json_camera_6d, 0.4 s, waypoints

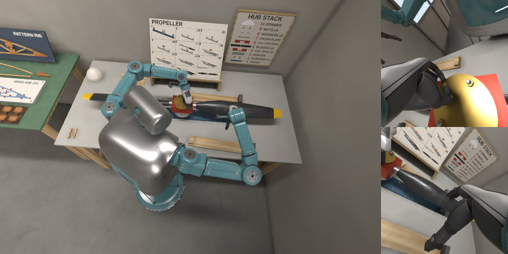R 229 -50 1067, -4 47 88, 31 -83 46, 96, tips 15 -22 118, 21 115 118, 4 117 120. L -25 -143 1249, -5 46 89, -50 -78 38, 8, tips 19 -29 106, 19 -61 107, 6 -44 64. Base. Camera 1199, 4 -47 -88
{"right": {"position": [0.229, -0.050, 1.067], "rotation": [-0.949, -0.296, 0.111, 0.313, -0.832, 0.459], "gripper": 0.096, "thumb": [0.015, -0.022, 0.118], "index": [0.021, 0.115, 0.118], "middle": [0.004, 0.117, 0.120]}, "left": {"position": [-0.025, -0.143, 1.249], "rotation": [-0.867, 0.420, -0.266, -0.495, -0.782, 0.379], "gripper": 0.008, "thumb": [0.019, -0.029, 0.106], "index": [0.019, -0.061, 0.107], "middle": [0.006, -0.044, 0.064]}, "base": [0.000, 0.000, 0.000]}

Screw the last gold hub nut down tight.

{"right": {"position": [0.229, -0.050, 1.067], "rotation": [-0.949, -0.295, 0.113, 0.314, -0.834, 0.454], "gripper": 0.096, "thumb": [0.015, -0.023, 0.118], "index": [0.021, 0.115, 0.118], "middle": [0.004, 0.117, 0.119]}, "left": {"position": [-0.025, -0.146, 1.248], "rotation": [-0.340, 0.825, -0.452, -0.940, -0.320, 0.122], "gripper": 0.008, "thumb": [0.019, -0.031, 0.106], "index": [0.019, -0.062, 0.108], "middle": [0.006, -0.044, 0.072]}, "base": [0.000, 0.000, 0.000]}
